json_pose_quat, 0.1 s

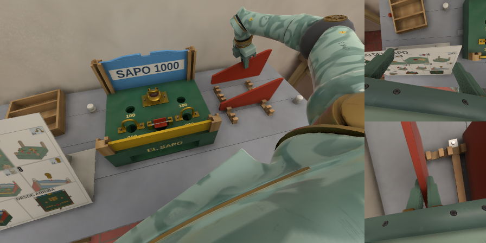R 458 -650 150, -13 -39 -91, -95 32 0, 9. L 484 220 432, 44 -2 -90, -54 -80 -25, 110. Base. Head -34 54. Camera 104 -42 569, 48 -33 -81, -57 -82 0
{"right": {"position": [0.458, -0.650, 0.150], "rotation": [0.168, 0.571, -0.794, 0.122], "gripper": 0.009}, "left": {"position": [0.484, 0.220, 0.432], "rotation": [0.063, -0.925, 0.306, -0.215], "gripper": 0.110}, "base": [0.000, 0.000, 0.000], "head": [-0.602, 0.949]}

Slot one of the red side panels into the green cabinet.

{"right": {"position": [0.460, -0.637, 0.203], "rotation": [0.159, 0.600, -0.776, 0.116], "gripper": 0.000}, "left": {"position": [0.484, 0.221, 0.432]}, "head": [-0.601, 0.949]}
